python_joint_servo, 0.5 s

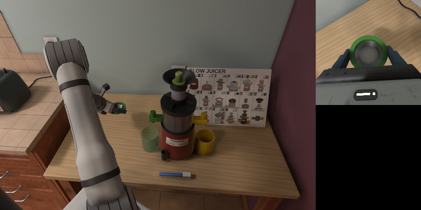R joints -55 43 105 -83 38 132, 518 418 112, 70 -7 -71, -10 -100 0, 91. Torso joints 509. Base. Camera -56 -226 816, 64 43 -64, 53 -85 -4
arm.servo_j([-0.963, 0.751, 1.838, -1.445, 0.668, 2.310])
arm.gripper.move(0.091)
torso.move(0.509)
base.move(0.000, 0.000, 0.000)

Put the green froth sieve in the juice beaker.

arm.servo_j([-0.940, 0.545, 2.168, -1.329, 0.790, 2.528])
arm.gripper.move(0.087)
